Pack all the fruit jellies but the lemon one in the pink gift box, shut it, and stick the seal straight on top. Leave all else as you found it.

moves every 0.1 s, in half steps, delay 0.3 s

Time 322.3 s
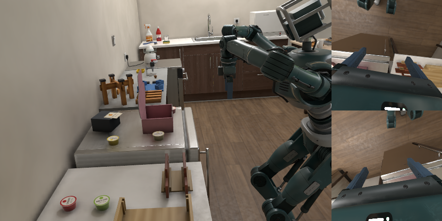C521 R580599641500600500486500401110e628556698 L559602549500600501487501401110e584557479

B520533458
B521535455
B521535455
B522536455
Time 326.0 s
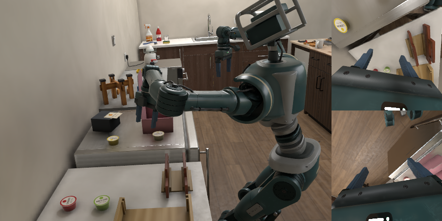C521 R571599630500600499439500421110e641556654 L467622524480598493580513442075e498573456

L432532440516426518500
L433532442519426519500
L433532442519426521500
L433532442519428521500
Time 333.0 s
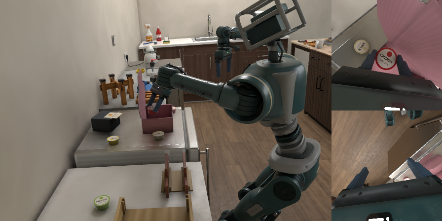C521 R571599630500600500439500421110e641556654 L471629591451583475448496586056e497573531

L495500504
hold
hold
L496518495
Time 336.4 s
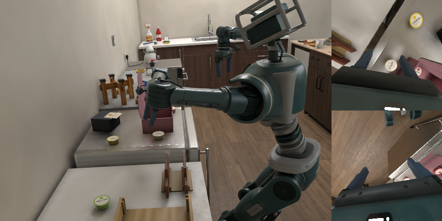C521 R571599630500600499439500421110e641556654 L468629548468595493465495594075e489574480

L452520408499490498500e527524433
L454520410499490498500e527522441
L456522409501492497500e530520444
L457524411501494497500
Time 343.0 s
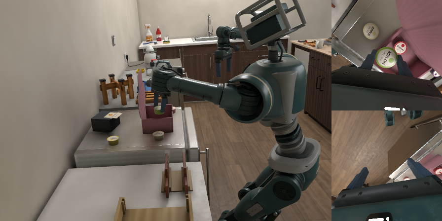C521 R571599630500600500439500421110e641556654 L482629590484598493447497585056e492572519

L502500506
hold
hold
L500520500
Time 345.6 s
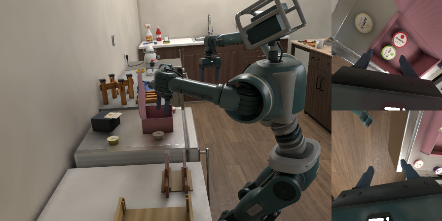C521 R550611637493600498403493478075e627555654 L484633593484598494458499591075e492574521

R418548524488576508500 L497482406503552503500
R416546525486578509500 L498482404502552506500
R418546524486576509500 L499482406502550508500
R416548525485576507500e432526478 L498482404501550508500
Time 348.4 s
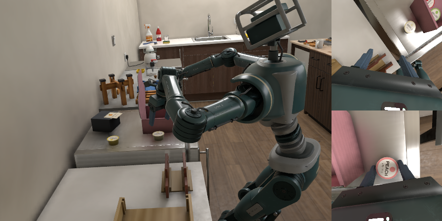C521 R496654654473596499496500600060e582579643 L483617524478594526576500565075e509586439

R504458499501502502500
R496434495505504509500
R487420485507508515500
R475416468504516520500e518436490
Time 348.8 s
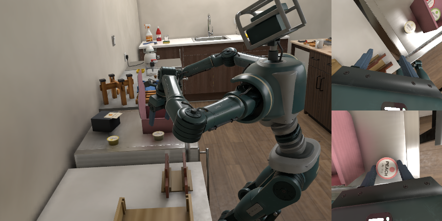C521 R497653654473596499495500600057e583578643 L483618524478594526576500565075e509586439

R468426452501524523500e506436479
R468448428492532515500
R476474411485536500500
R481496407487536487500
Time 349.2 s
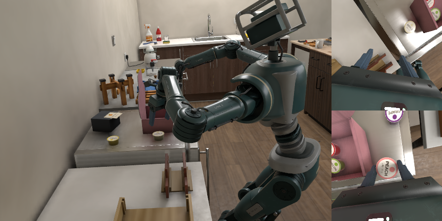C521 R494636651463593504503497600056e587567643 L483618524478594526576500565075e509586439

R484506411494532481500
R487508428498524482500
R492508450500518485500
R497506470499510490500
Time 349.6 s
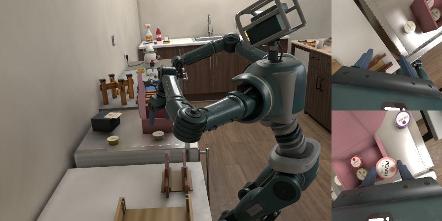C521 R488629632462592508529503596056e581558633 L483617524478594526576500565075e509586439

R497502484500504494500
R498502494499502498500
R499502498
hold
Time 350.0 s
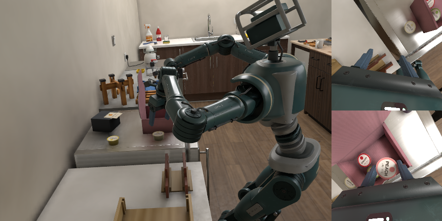C521 R485630620474596512542500591056e572559623 L483617524478594526576500565075e509586439

hold
R496518501
R492540502e489532506
R494562500e488542508
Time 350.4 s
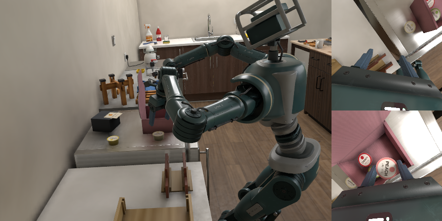C521 R485631619475596512543500590056e571560622 L483617524478594526576500565075e509586439

R498572501 L500500500
R502566499
R499550498e495538510
R499538498
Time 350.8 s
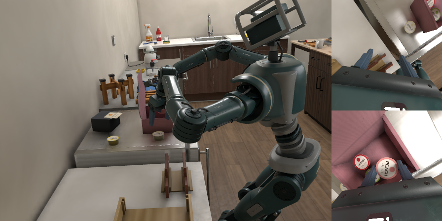C521 R484641620475596512543500590056e569566623 L483618524478594526576500565075e509586439

R501530502500500500509
R500516500
R500504500
hold
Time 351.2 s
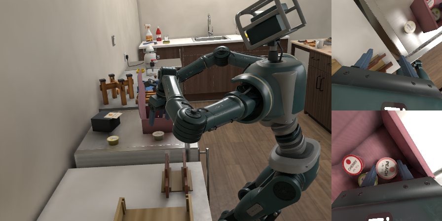C521 R484652620475596512543500590056e568573624 L483618524478594526576500565075e509586439

hold
hold
R500478500
R500454500
R500430500
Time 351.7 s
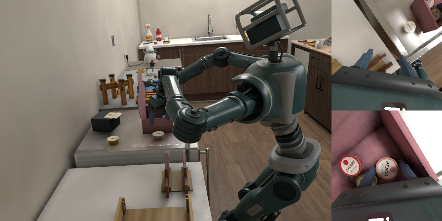C521 R484653620475596512543500590065e567575624 L483618524478594526576500565075e509586439

R505418503500500500510
R529422512
R555436520499500498500
R575458530
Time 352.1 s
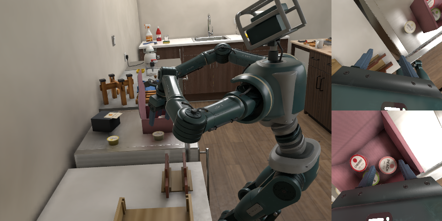C521 R484642620475596512543500590065e569570625 L483618524478594526576500565075e509586439

R589474534497502499500
R596482536497502497500
R596482538e584464544
R596484538499500496500e586470539
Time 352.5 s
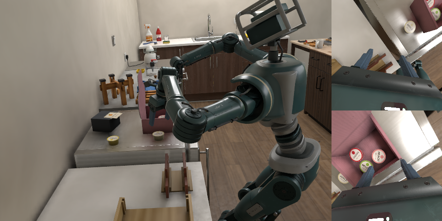C521 R497629625476596512543500590075e580558632 L483618524478594526576500565075e509586439

R596484538497498497500e593480540
R596486536497490499500e598496542
R598488536497484499500e606520550
R595492533498480501500e610532547
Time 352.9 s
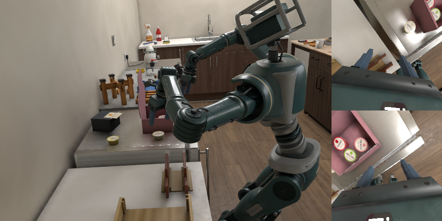C521 R519625633477597510544501590075e599550643 L483618524478594526576500565075e509586439

R595494534501478504500e617536536
R595492533504488505500e616546528
R597490534504500505500e617552517
R596486536504508505500e611558506
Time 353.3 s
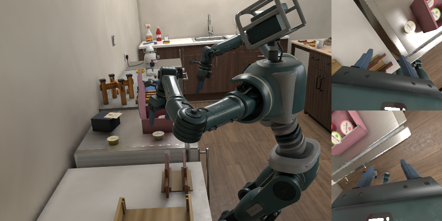C521 R540623640475597506532503595075e623553653 L483617524478594526576500565075e509586439

R596486536503514503500e609568499
R594486537505516503500
R589486536505516503500
R570488528503512503500
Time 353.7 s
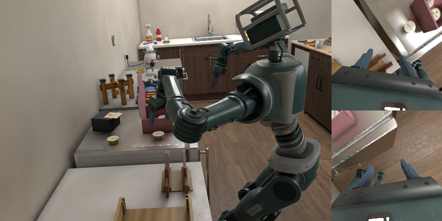C521 R562620648471595508532502595075e649564657 L483618524478594526576500565075e509586439

R549492520503508501500
R523496512502506499500
hold
R500500500
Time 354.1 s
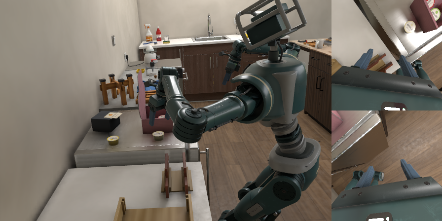C521 R580617654468594514541501591075e669580653 L483617524478594526576500565075e509586439

hold
hold
B500498504
B501494511
B501490519
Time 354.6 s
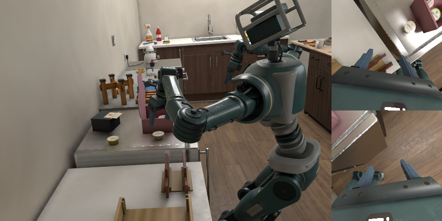C521 R581617655469594515543500590075e671582652 L483617524478594526576500565075e509586439

B502486527
B503482534
B503479540
B504476547
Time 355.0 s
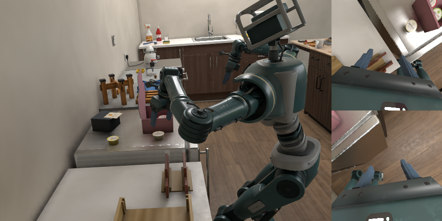C521 R578617656469594513539500592075e669582656 L485618521477594525573500568075e513586438

B504473552
B505470558
B506469561
B506467565
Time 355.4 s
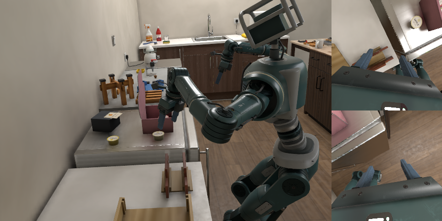C521 R566617660467594509527500596075e657582671 L492617514473594521563500577075e529586435

B506465569
B507464570
B507463571
B507463571
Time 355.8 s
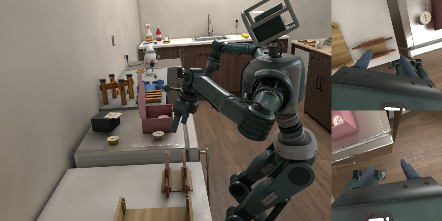C521 R548617663466594503507500600075e636582690 L504618505470594516547500588075e555586435

B507464572
B507464571
B506465568
B506467564
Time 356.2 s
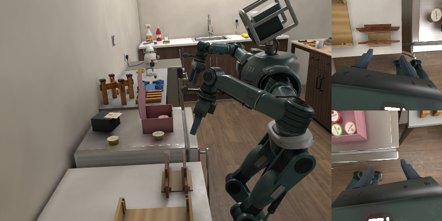C521 R527617662466594495485500599075e607582708 L520617498467594509526500596075e585586441

B505469562
B505471557
B504474551
B504476545
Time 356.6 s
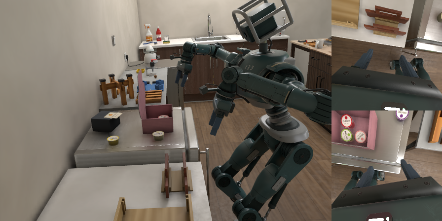C521 R509617656468594488465500594075e577582718 L535617495466594502506500600075e611586452

B503480539
B503484532
B502487525
B501491518
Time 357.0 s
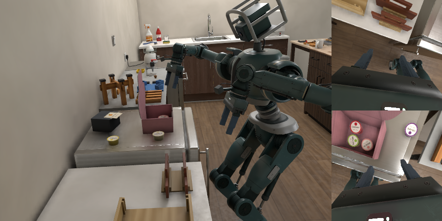C521 R496617650470594483451500587075e552582721 L547617494466594496490500600075e630586465

B500495510
hold
hold
hold
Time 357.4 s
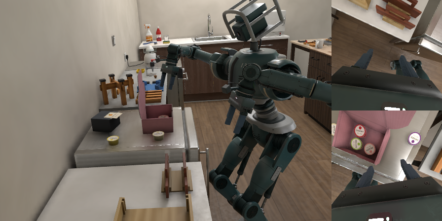C521 R490617646472594481445500583075e540582722 L552617495466594494483500599075e638586472

hold
R485496511503500501500
R464492526505498503500
R443486539508496504500
R428482551509496503500
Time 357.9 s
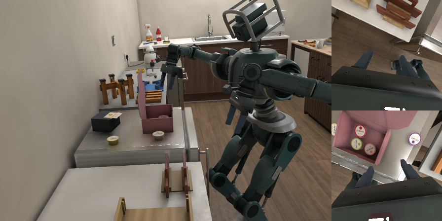C521 R490617646472594481445500583075e539582722 L552618494466594494483500599075e638586473

R421480555509496503500
R417482556510496505500
R412488552509498508500
R409496542506500511500
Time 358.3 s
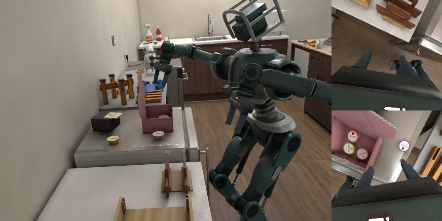C521 R479614654470594485443494582075e538581721 L552617494466594494483500599075e638586473

R405510526500504513500e477478480
R406526507494508514500e474478477
R408540490489514518500
R416554475485516519500
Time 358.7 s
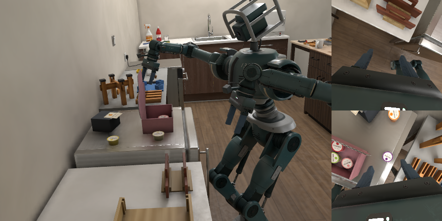C521 R460612666466593490442487580075e534578718 L552618494466594494483500599075e638586473

R421556464481516519500
R423556462480516517500e460512467
R421554463482514514500e455514460
R419552463483512512500
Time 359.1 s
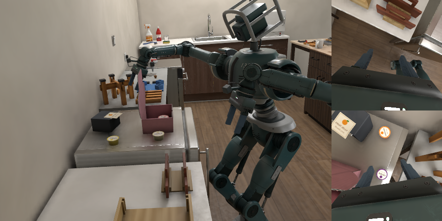C521 R440620665454588488451486586075e528575713 L552617494466594494483500599075e638586473

R416548466484510509500
R419544469485508507500
R434532473489506504500
R453522479492504502500
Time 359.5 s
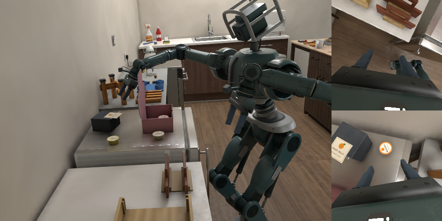C521 R422632658443581483461493592075e518577704 L552617494466594494483500599075e638586473

R471514488494502502500
R484508495
hold
hold
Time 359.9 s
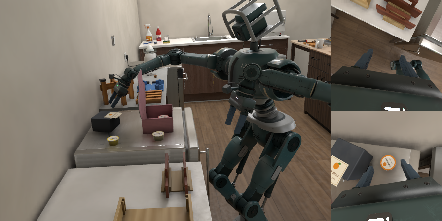C521 R407639653440577479466499594075e509582691 L552618494466594494483500599075e638586473

hold
hold
R495516497500500500497
R490534495500500500496
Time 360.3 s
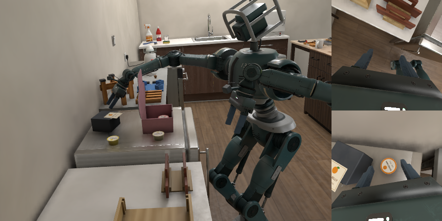C521 R405640652440577478466500594075e508584689 L552618494466594494483500599075e638586473

R487544494
R486546494500500500497
R486542494
R488532495500500500497
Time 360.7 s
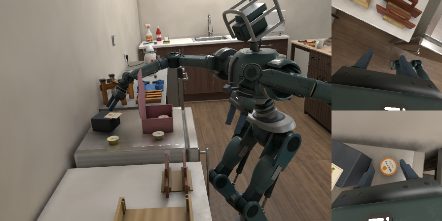C521 R404645651440577478466500594071e507586687 L552618494467594494483500599075e638586473

R495518497
R498506501501500502497
hold
R500500500500500500497
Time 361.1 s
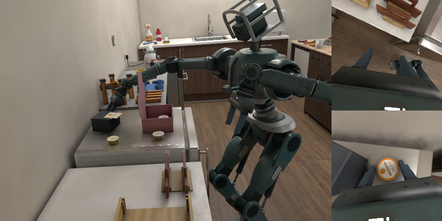C521 R401653650440577478466500594065e504592682 L552618494467594494483500599075e638586473

hold
R500500500500500500497
hold
R505488503500500500497
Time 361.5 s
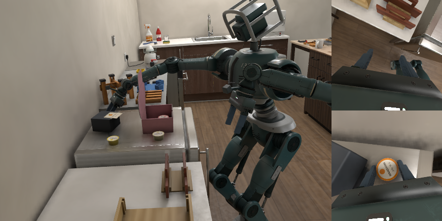C521 R401654650439576478466500594059e504592682 L552618494466594494483500599075e638586473

R512468505
R526446508500504500500
R544432513501510497500
R561428518504516494500e534438554
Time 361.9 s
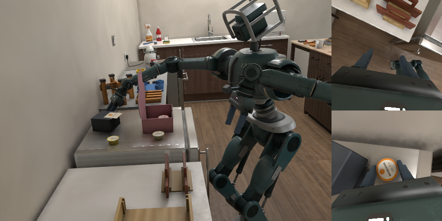C521 R402652650439576478466500594057e505591683 L552618494467594494483500599075e638586473

R572430521506520494500e541442554
R576430522506522492500e542464554
R579428523504524492500e544480553
R579428525506526492500
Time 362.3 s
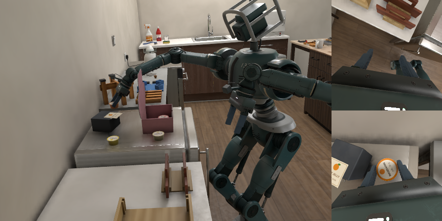C521 R412637654439578485475498597056e510580693 L552617494467594494483500599075e638586473

R579428525506526492500
R579428523506524494500
R581428524506524494500
R583430522506526492500
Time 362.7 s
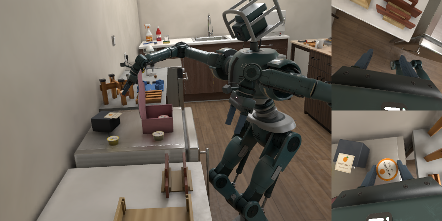C521 R430621658442582499493496600056e520574704 L552618494467594494483500599075e638586473

R585436517504526492500e524482515
R591452502501524497500
R596474486499520504500
R590500467497516509500
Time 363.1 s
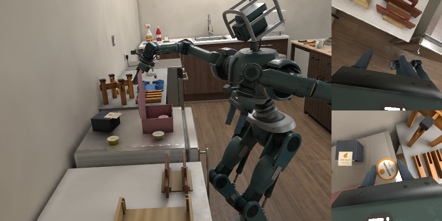C521 R448606663447584513512492599056e526571710 L552617494467594494483500599075e638586473

R580526449494512514500
R561548436492510515500
R543558425494512513500e464472459
R522560417496516508500e441458429
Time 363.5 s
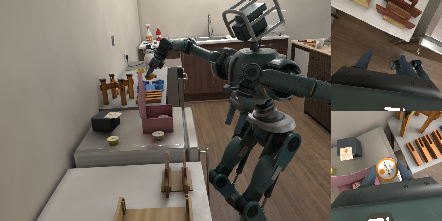C521 R468602658444581519526495597056e531571714 L552617494466594494483500599075e638586473

R502560415497520503500e430456401
R484558417498524501500e428470387
R474554420499526498500e432488381
R474548426501522496500e446500391
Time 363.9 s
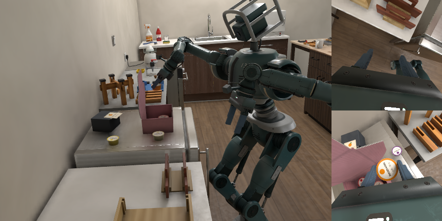C521 R475615641439576523536501593056e523566705 L552618494467594494483500599075e638586473

R479538442501516497500e464506415
R485526461500512500500
R491514478
R495506491499502498500
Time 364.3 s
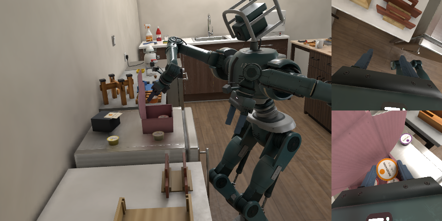C521 R470626624445576534552500585056e509562680 L552618494467594494483500599075e638586473

hold
hold
hold
R496518499
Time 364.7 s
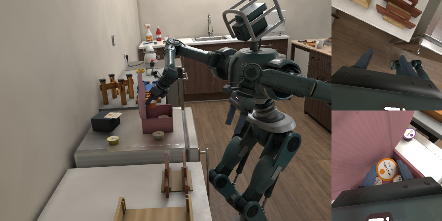C521 R468629620447577536556500583056e506564671 L552618494466594494483500599075e638586473

R492542501
R494564502
R498574501
R500568500
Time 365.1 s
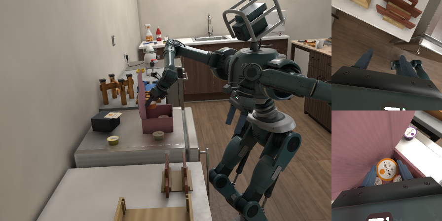C521 R468632620447577536556500583056e505565671 L552617494466594494483500599075e638586473

R500554500e493522483
R502540499498500501500
R502528499498500501509
R500516500
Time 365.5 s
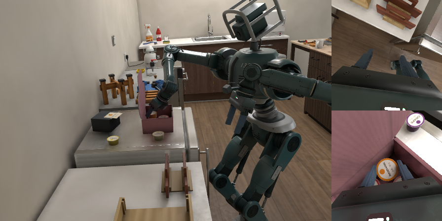C521 R467647620447576536556499583056e502572668 L552618494467594494483500599075e638586473

hold
hold
R500500500
hold
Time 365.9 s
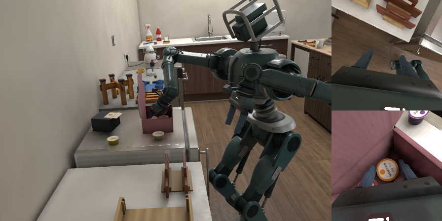C521 R467652620446576536556500583065e502575667 L552617494466594494483500599075e638586473

hold
R500480500
R500454500
R500430500
R503418497502500499510
R517420480503502495500e511456490
R533434458501504491500
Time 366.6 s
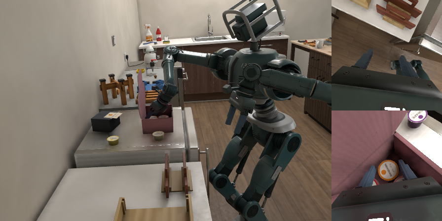C521 R467647620446577536556500583065e502573668 L552618494467594494483500599075e638586473

R546454435502504487500
R556476421501506485500
R556486413499508484500
R553488411494512481500
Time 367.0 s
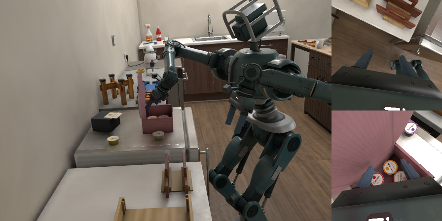C521 R471631615450578537557498582075e504564666 L552618494467594494483500599075e638586473

R550490408489514480500
R543494406486516482500
R529506402482516485500
R511520404482512489500
